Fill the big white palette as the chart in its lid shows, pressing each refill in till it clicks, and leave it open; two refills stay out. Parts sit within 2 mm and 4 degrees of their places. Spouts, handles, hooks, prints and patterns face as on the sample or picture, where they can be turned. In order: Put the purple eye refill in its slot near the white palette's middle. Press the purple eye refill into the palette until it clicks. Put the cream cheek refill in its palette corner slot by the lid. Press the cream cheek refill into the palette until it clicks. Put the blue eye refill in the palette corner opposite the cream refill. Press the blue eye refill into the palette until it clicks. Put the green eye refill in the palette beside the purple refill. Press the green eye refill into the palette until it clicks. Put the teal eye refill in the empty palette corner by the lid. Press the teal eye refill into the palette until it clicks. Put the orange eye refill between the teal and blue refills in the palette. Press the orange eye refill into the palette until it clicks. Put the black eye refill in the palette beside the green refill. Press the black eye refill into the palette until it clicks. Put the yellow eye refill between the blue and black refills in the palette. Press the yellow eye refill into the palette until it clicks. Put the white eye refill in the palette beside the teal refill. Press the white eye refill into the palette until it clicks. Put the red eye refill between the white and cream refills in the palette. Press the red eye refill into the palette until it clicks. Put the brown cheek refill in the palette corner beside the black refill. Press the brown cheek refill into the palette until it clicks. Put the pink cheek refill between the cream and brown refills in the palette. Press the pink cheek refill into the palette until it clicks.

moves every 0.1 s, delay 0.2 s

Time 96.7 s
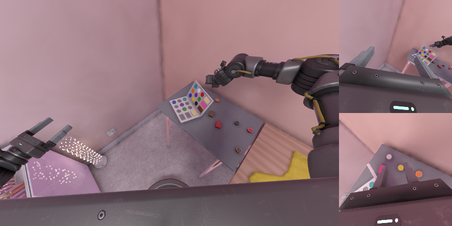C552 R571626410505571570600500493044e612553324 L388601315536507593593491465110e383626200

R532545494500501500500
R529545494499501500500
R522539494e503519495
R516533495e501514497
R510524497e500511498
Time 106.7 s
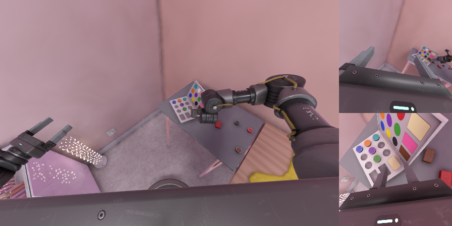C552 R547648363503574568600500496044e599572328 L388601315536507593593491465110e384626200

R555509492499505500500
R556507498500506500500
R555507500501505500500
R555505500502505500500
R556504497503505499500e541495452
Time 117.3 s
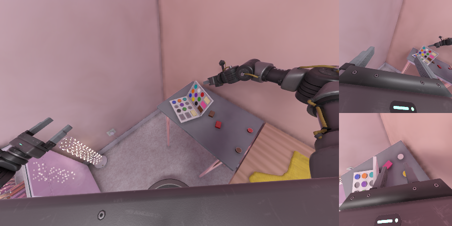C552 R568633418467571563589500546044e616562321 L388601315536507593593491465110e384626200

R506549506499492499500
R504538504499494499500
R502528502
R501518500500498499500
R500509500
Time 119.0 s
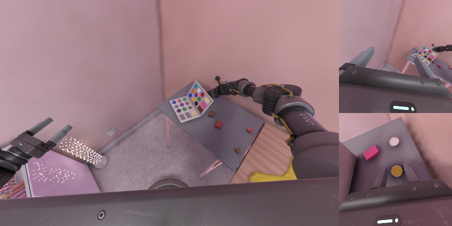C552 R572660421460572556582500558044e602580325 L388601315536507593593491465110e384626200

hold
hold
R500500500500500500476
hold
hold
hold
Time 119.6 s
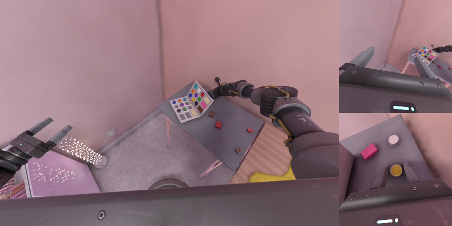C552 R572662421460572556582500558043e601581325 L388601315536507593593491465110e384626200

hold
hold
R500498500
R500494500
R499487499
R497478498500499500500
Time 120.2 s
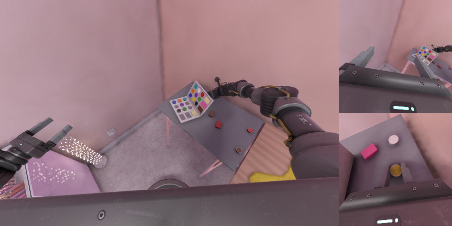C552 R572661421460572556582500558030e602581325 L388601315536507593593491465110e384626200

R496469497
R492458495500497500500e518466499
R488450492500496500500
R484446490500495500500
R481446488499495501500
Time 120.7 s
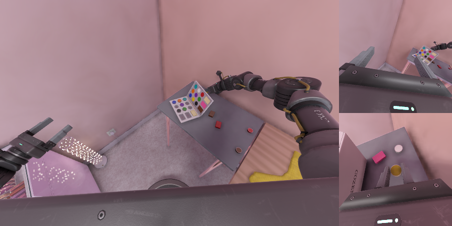C552 R569646419459572556580499560030e608571324 L388601315536507593593491465110e384626200

R477449487499494501500
R472455484500493500500
R464465479500491500500
R457479475499491500500
R453498474499491500500
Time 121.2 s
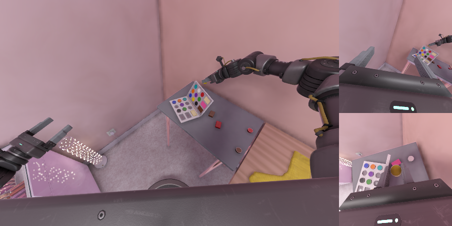C552 R557621412453572551574499568030e615554322 L388601315536507593593491465110e384626200

R452514475500492500500
R455528477500494500500
R458535479500496500500e482517511
R462538482
R464541484500498500500
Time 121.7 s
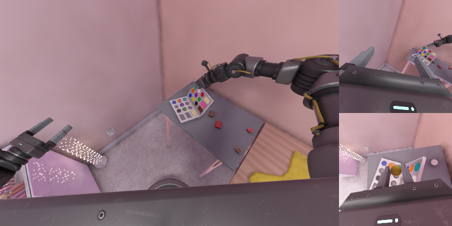C552 R534625400447573544564500577030e611553324 L388601315536507593593491465110e384626200

R467543485
R469543486
R474539488
R479532491
R486522494
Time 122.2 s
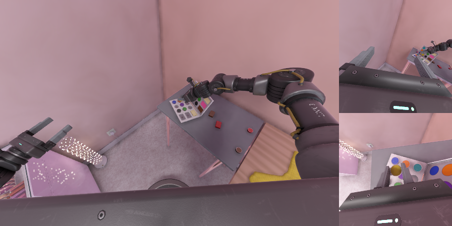C552 R516646392446573543562500578030e600566329 L388601315536507593593491465110e384626200

R492514496
R496507498
hold
hold
hold
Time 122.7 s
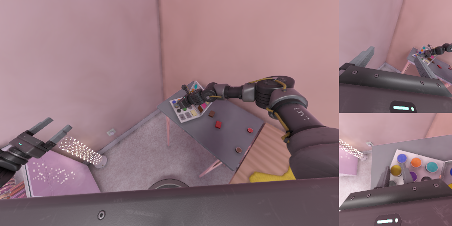C552 R511655390446573543562500578030e595574329 L388601315536507593593491465110e384626200

hold
R500504500
R500509500
R500510499
R500508500
R500507500
R500506499500500501510
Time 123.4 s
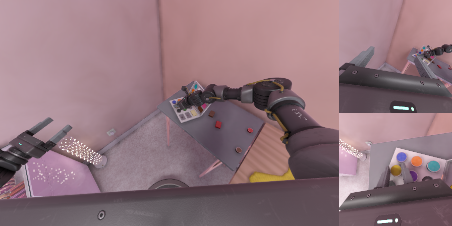C552 R511659389446573543562500578030e594576329 L388601315536507593593491465110e384626200

R500504499500500500505
R501502500500500500500
hold
R501500501
R500495501
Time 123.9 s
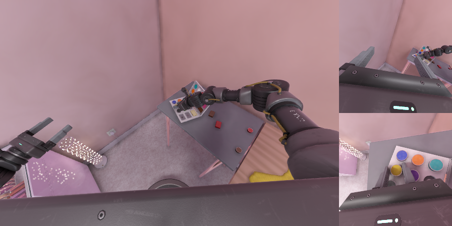C552 R511660389446572543562500578035e593578329 L388601315536507593593491465110e384626200

R500489501
R500488500
R500492499500500500483
hold
R500501500
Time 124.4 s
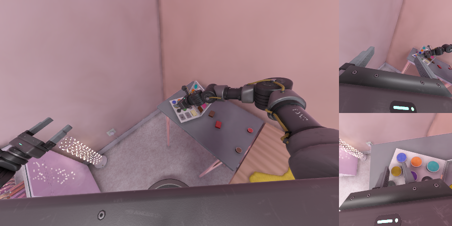C552 R511657389446573543562500578031e595575329 L388601315536507593593491465110e384626200

hold
R500503500
R500504500
R500507500
R499514501
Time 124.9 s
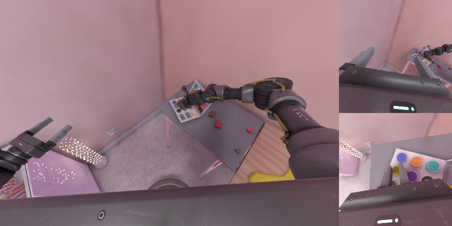C552 R511658389446573543562500578018e594576329 L388601315536507593593491465110e384626200

R498520501
R499521500
hold
hold
R498520501
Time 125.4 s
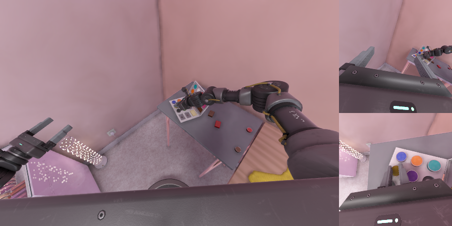C552 R511659392445571544562500578018e593579331 L387601315536506593593492465110e383626202

hold
R499520501
R499519501
R499511500
R500500500
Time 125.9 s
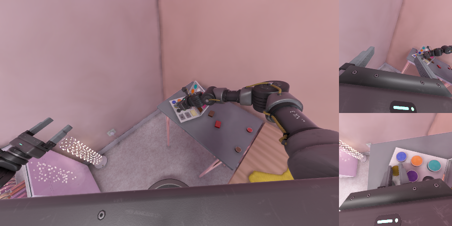C552 R511659391445571544562500578018e594579330 L388601315536507593593491465110e384626202

R500484500e503482503
R500470500
R500473499
hold
R501499500
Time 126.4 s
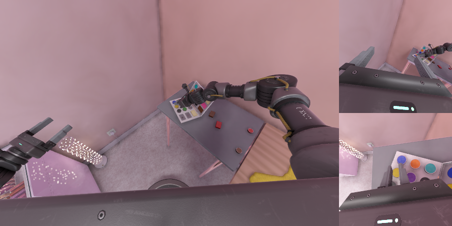C552 R511651390446572543562500578018e596571330 L388601315536507593593491465110e384626200

R500501502
B500500501
B500500511
B500500528
R498500499 L499500499 B500500545
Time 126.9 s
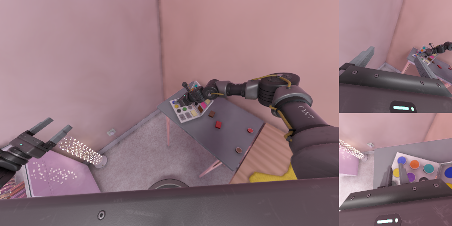C552 R511651390446573543562500578018e596571330 L388601315536507593593491465110e384626200

R497500500 L498501499 B500500551
B500500545
B500500528
R503500500
L503499502
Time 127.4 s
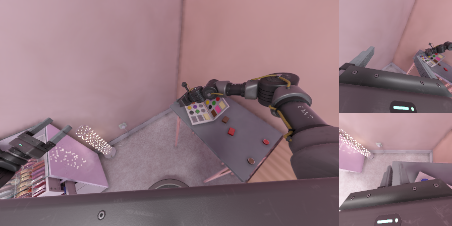C552 R511651390446573543562500578018e596571330 L388602315536507593593491465110e385626200

hold
R500500500
hold
hold
hold
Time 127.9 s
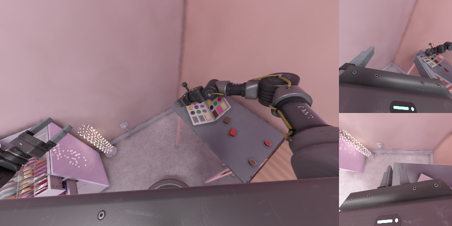C552 R511651390446573543562500578018e596571330 L388602315536507593593491465110e384626200

hold
hold
hold
R505497503500501500526
R511493508500502500500
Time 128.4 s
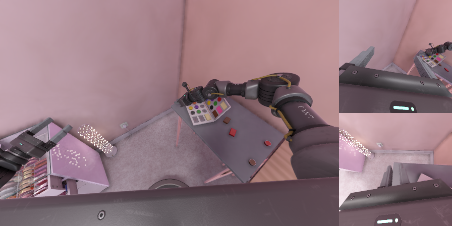C552 R511651390446573543562500578018e596571330 L388602315536507593593491465110e384626200

R519488515501504501500
R525485520501505501500
R534480526501507501500
R539476530501508501500
R543475532501509501500
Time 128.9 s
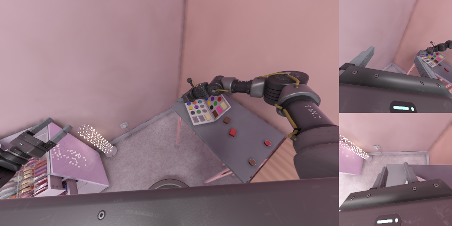C552 R520646396448572547567500574044e599569329 L388602315536507593593491465110e384626200

R544476531501509501500
R546477530501508501500
R549479528501508501500
R551483526502507501500
R552486523502506501500
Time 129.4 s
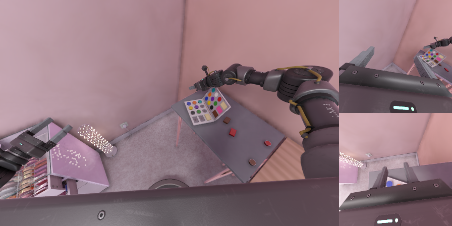C552 R545632414455570556578500562044e609562325 L388602315536507593593491465110e384626200

R554490521502505501500
R555493519501506501500
R556499517501506501500
R557504516501508500500
R553516514502511500500
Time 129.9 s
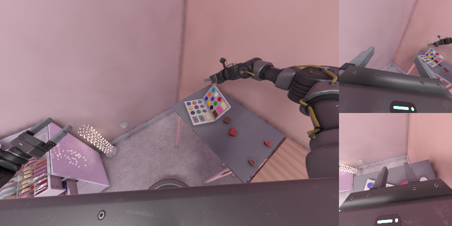C552 R573627424460567562584501554044e614561322 L388602315536507593593491465110e384626200

R546527513502514501500
R533543508502517501500
R518550505502518500500
R507549502502517500500
R501538501501513500500
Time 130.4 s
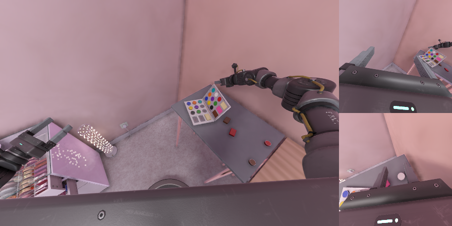C552 R593644430476565572595500532044e612574321 L388601315536507593593491465110e384626200

R498528500501508500500
R498518500501505500500
R499510499
hold
hold
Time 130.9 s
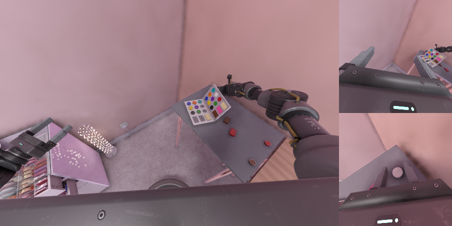C552 R594657430486564575598500518044e607583321 L388602315536507593593491465110e384626200

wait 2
R500507501
R500513501
R499513500
R500507500
R500503500
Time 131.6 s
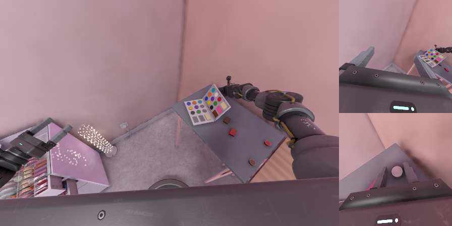C552 R593660430486564575598500518044e605585322 L388601315536507593593491465110e384626200

hold
hold
R500500500500500500476
hold
hold
hold
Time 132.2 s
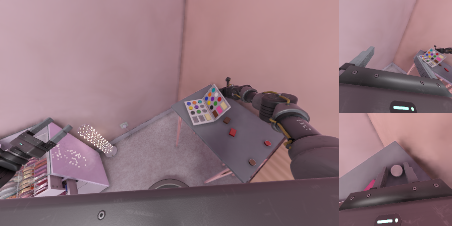C552 R593662430486564575598500518044e603587322 L388602315536507593593491465110e384626200

hold
hold
R500499500
R501494500
R501487499
R503477498e518479499
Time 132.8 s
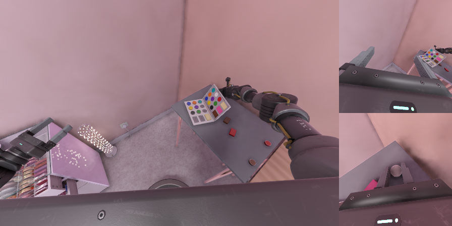C552 R593662430486564575598500518030e603587322 L388602315536507593593491465110e384626200

R506469496
R512458493501500500500
R515450489502501500500
R513445486502502500500
R506445482502505501500
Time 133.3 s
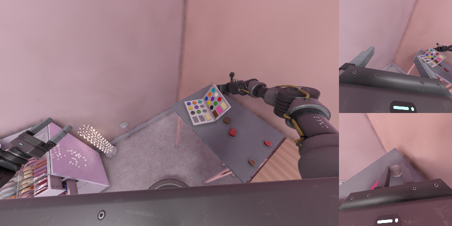C552 R597646428487563576598500517030e618573318 L388602315536507593593491465110e384626200

R490451479501509501500
R475459476500512500500
R463469475499515500500
R457478474498517500500
R453488474498519500500e469490526
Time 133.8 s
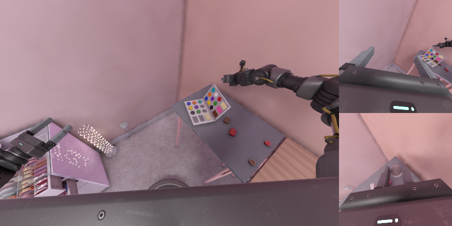C552 R593621418498561579600500503030e628560312 L388601315536507593593491465110e384626200

R453498473498520500500e456494533
R456511473498520500500
R460525473498520500500
R468539475499518500500e437517528
R476548477499516500500e440512523
